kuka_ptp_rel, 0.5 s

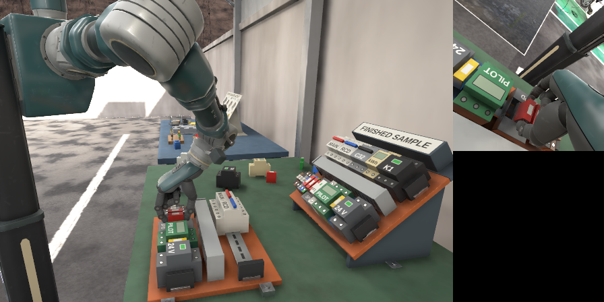R joints 75 100 -115 126 100 -76 -128, 156 -337 67, 1 0 -100, -83 56 -1, 20, tips 14 24 124, 14 73 124, 7 45 63, -10 43 56, -22 42 51. Torso joints 802. Base. Camera -191 -825 390, 70 66 -27, 69 -73 0

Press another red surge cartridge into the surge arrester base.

PTP_REL {A1 1.28, A2 1.63, A3 3.86, A4 2.65, A5 2.07, A6 -4.17, A7 2.35}
GRIP(45.8)
SET_thumb({thumb_x 1.0, thumb_y -20.9, thumb_z 1.3})
SET_index({index_x 0.9, index_y 19.9, index_z 1.6})
SET_middle({middle_x 0.0, middle_y -0.7, middle_z 6.6})
SET_ring({ring_x 0.2, ring_y -3.2, ring_z 5.0})
SET_little({little_x 0.0, little_y -1.9, little_z 4.9})
